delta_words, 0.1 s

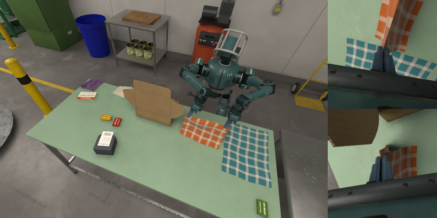R 193 853 726, -39 91 -12, 35 27 90, 3. L 430 855 638, -22 96 -19, 35 26 90, 2. Base. Camera 1857, 2 74 68, 100 -2 0

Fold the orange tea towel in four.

R right 1 up 35 tipnear 3 tipleft 1 close 3 L right 1 up 34 tipnear 3 tipleft 1 close 2 B500500500
